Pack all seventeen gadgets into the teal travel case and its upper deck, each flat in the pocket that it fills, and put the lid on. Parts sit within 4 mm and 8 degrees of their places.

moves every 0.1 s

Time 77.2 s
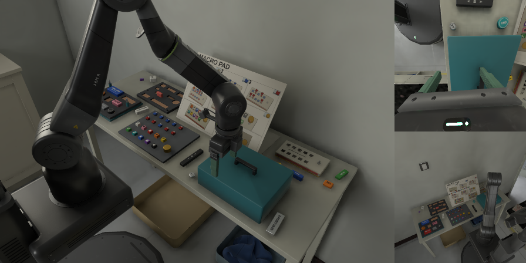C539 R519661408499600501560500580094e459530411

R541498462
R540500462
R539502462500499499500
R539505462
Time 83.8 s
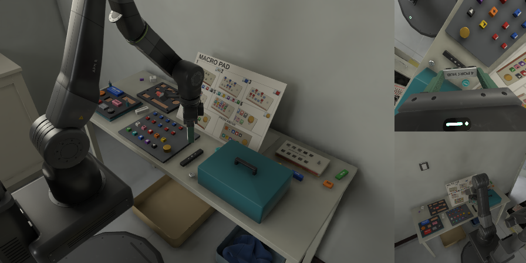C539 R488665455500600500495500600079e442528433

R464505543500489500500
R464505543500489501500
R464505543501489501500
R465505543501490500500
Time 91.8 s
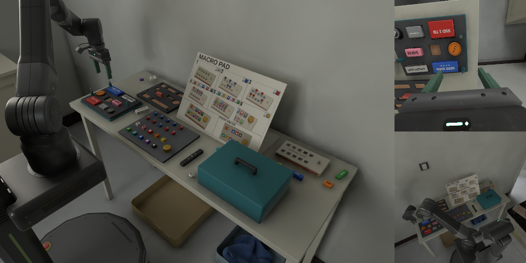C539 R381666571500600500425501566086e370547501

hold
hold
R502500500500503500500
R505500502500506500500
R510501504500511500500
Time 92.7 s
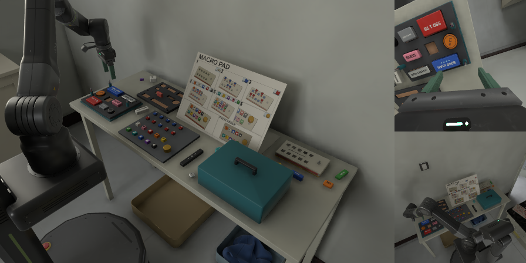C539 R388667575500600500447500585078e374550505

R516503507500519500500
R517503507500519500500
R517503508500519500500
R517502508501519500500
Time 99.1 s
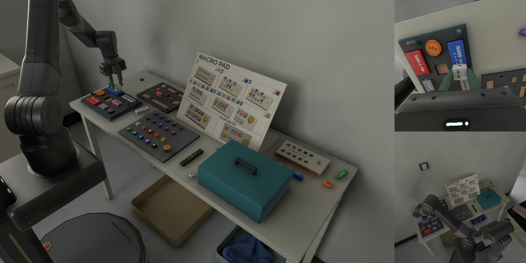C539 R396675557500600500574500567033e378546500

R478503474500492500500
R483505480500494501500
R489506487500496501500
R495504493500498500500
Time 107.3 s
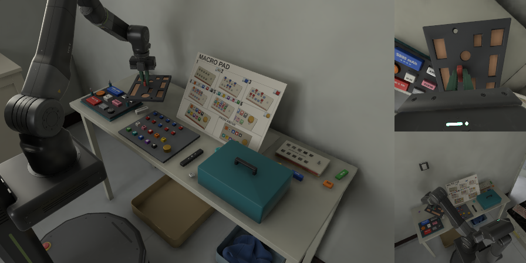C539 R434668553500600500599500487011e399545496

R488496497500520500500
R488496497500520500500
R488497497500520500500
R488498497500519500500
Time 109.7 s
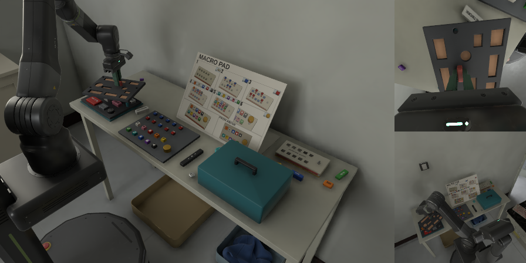C539 R403666548500600500466499406011e382538491

R489500497500519500500
R489500497500518500500
R491501497501516500500
R492501497501513500500
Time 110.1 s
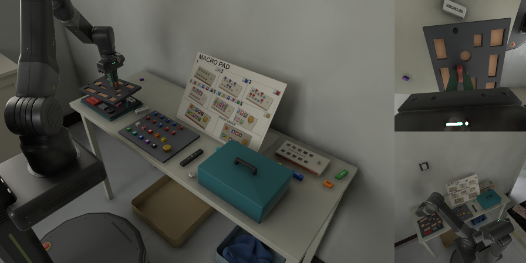C539 R399667548500600500443500418011e380537491

R494501498500510500500
R495502498500508500500
R497503498500506500500
R498503498500504500500
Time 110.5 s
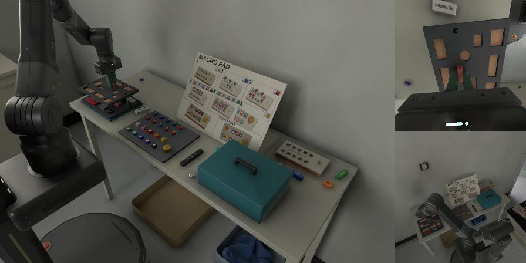C539 R397668547500600500434500425011e378538491

hold
hold
hold
R500500499
R500502499
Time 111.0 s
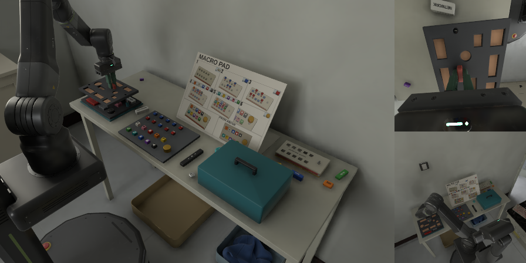C539 R397669547500600500434500425011e378538492

R500504499
R500504499
R500505498
R500505498
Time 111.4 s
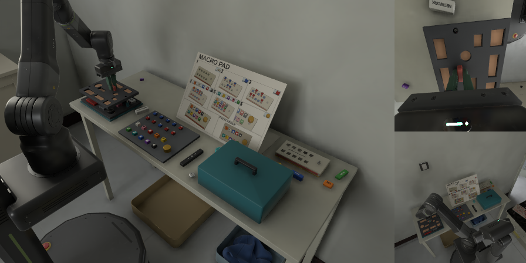C539 R397672547500600500434500425011e378539493

R500505499
R500504499
R500504499
R500504498
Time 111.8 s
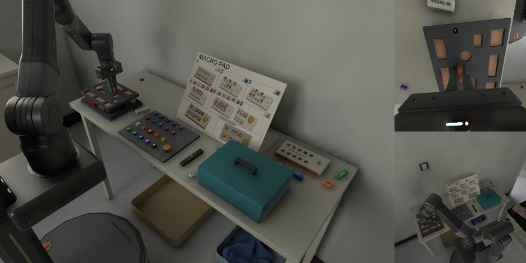C539 R397674547500600500434500425011e378541495

R500504499
R500503499
R500502499
hold
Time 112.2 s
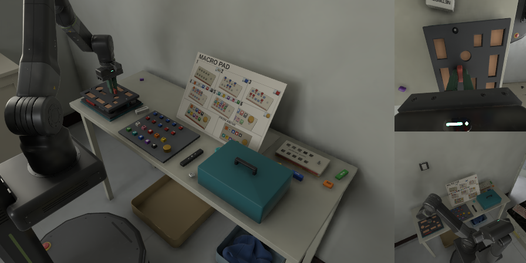C539 R397675547500600500434500425011e378542496

hold
R500500498500500500511
hold
hold
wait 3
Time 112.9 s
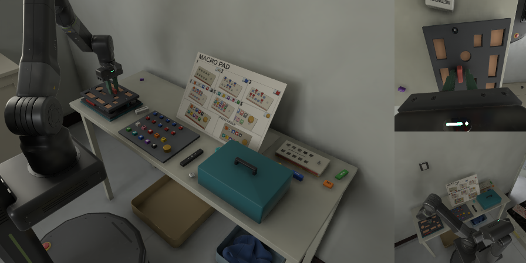C539 R396676547500600500434500425022e378542496

R500497499
R500490499
R502482497500499500500
R509477489500496500500
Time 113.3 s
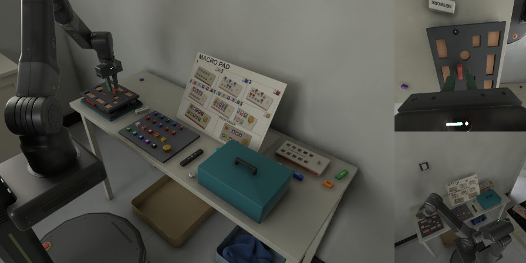C539 R397671547500600500435500424022e378540494

R518477480500492500512
R528483470500488500500
R534491463500484500500
R537499459500483500500
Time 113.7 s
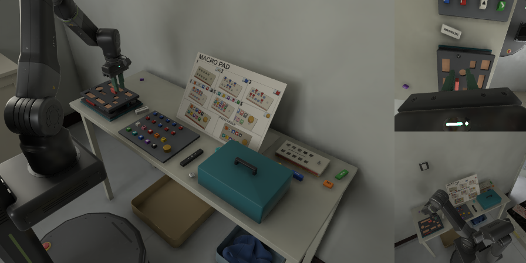C539 R410665534500600500451500413034e384533484

R537503459500482500500
R538504459500482500500
R538505459500482499500
R537505458500483499500
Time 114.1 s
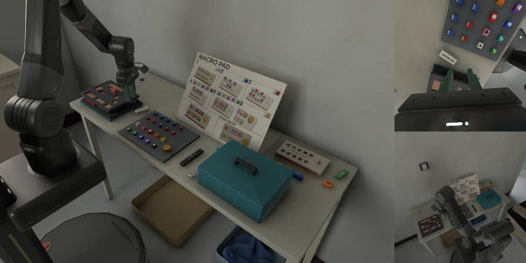C539 R426667516500600501475500403034e394531478

R537505459499483499500
R537505459499482500500
R537506459500482500500
R538506459500483499500
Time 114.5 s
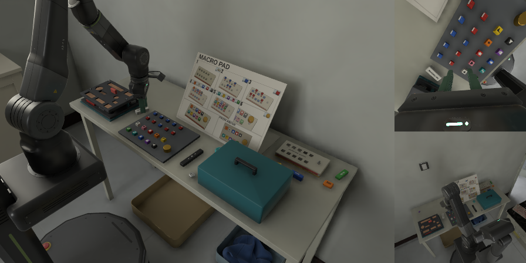C539 R442670499499600501501501400034e404530473

R538505459500483499500
R537505459499482499500
R537505460499482499500
R537506460499482500500
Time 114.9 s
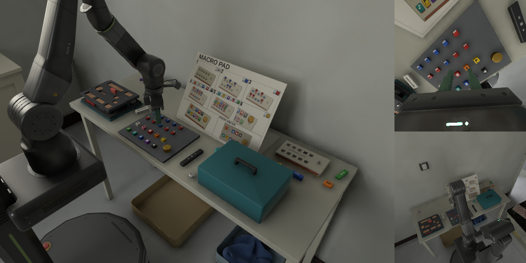C539 R458672482500600500527500404034e416532466

R538506459500482500500
R538505459500482499500
R537505460500483499500
R536506461499483499500
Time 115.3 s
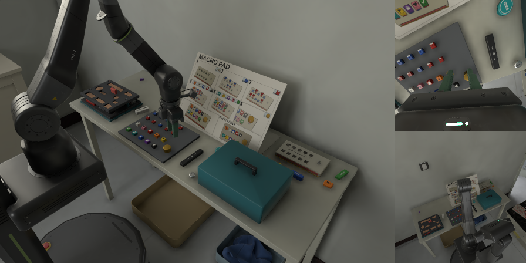C539 R474675465499600501550501414034e429535458

R535506463499483499500
R531507467499485499500
R526507472500488500500
R520507478500491500500
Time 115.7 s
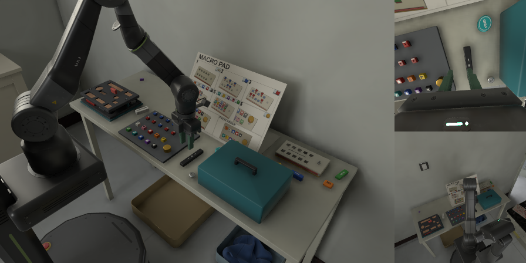C539 R487678452499600501567501426034e439539451

R515507483499493499500
R508506490499495499500
R503505495
R501503499
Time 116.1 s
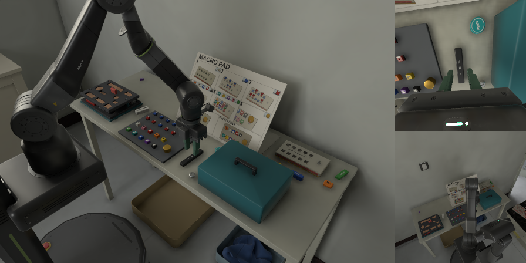C539 R490681448500600500571500430034e443542449

hold
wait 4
R498499500
R498499501
R498499501
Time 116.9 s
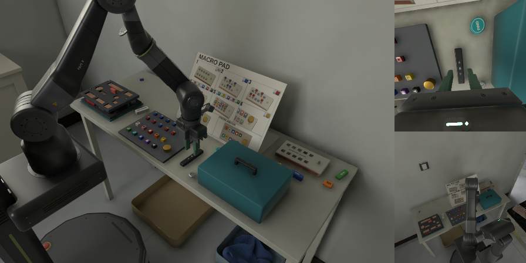C539 R490681448500600500571500430034e444542449

hold
hold
R499506500
R499513500
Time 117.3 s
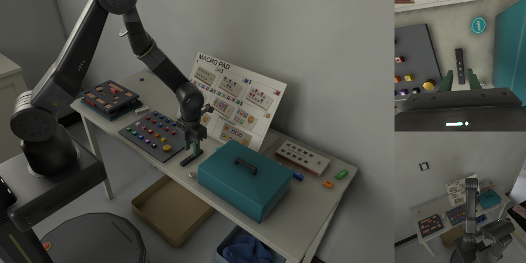C539 R490683448500600500571500430034e444543449

R499515500
R498513500
R498509500
R498506500
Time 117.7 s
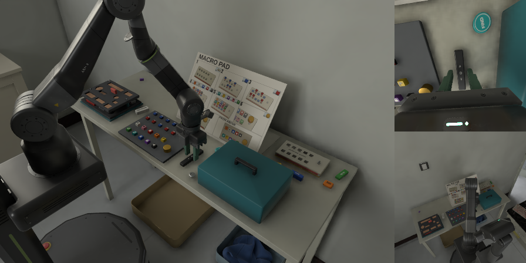C539 R490688448500600500571500430034e448547451

hold
R499500500
R499499500500500500466
hold
R499500500
hold
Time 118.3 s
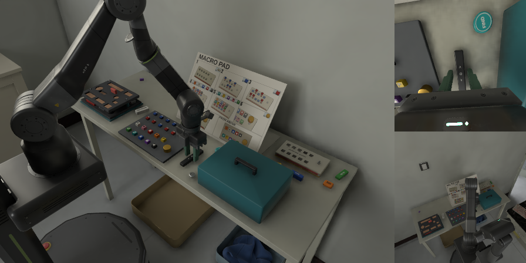C539 R490689448500600500571500430025e449547451

hold
hold
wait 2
R499491500
R497482502500501500500
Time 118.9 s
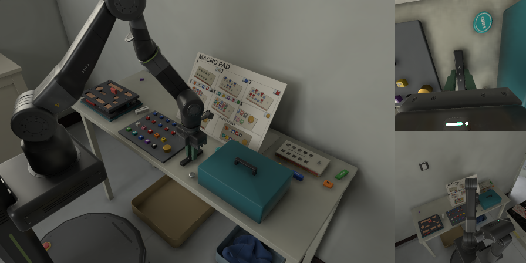C539 R490688448500600500571500430019e448547451

R490475511500504500500
R481473521500508500500
R473476531500512500500
R467482538500514500500
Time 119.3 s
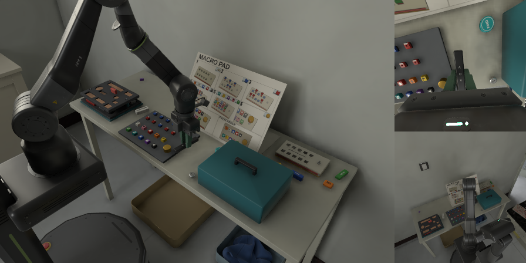C539 R483677456500600500563500422019e437538453

R465489541500515500500
R464493542501516500500
R464494542501516500500
R464494542501516500500
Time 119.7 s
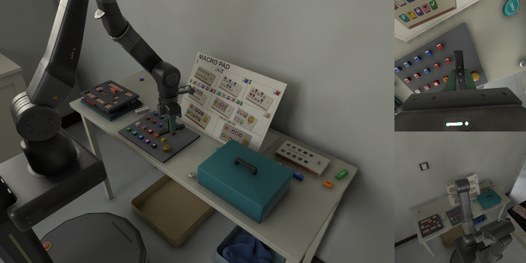C539 R468674474501600500543499410019e425534462

R464495542501516501500
R465495542500516501500
R465495542500516500500
R464495542501516500500
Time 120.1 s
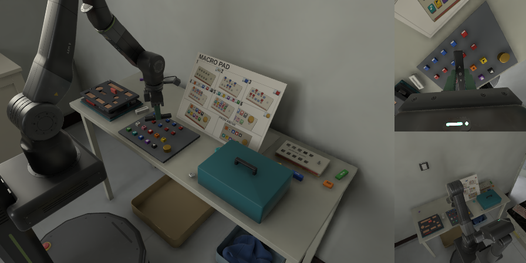C539 R453672492500600499521499402019e413532470

R464495542501516500500
R465495542501516501500
R465494542501516501500
R465494542501517500500
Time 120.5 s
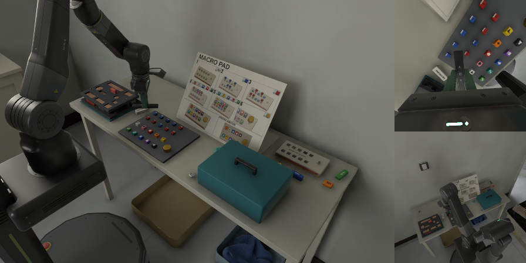C539 R438670510500600500497500400019e403532477

R464495542500517500500
R464495542500516501500
R465495542501516501500
R465495542501516500500
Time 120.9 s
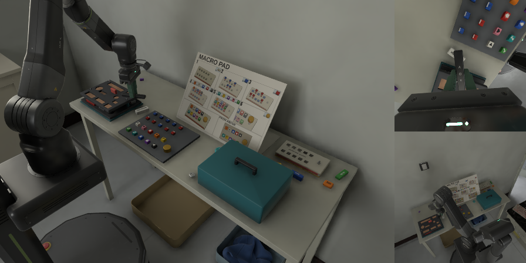C539 R423668529500600500473500404019e393534484

R465496542501516500500
R465497541500516500500
R466498540500516501500
R468499539501515501500
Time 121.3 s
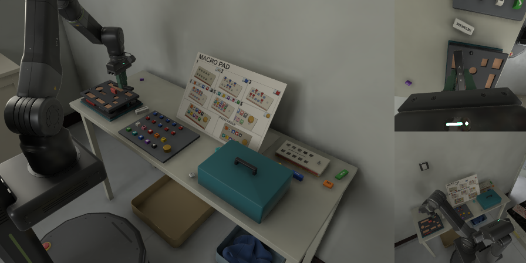C539 R408667547500600499451499413019e384538491

R471501534501513500500
R475502529501512500500
R481504522501509500500
R486507516500506500500
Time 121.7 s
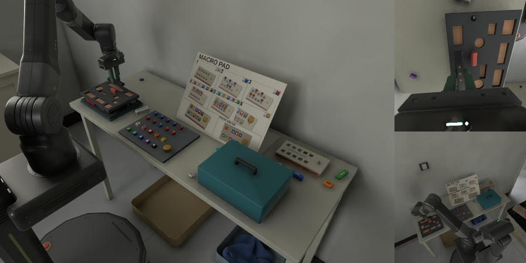C539 R397668560500600500436500423019e378543498

R492507509500504500500
R496506503
hold
R500501498
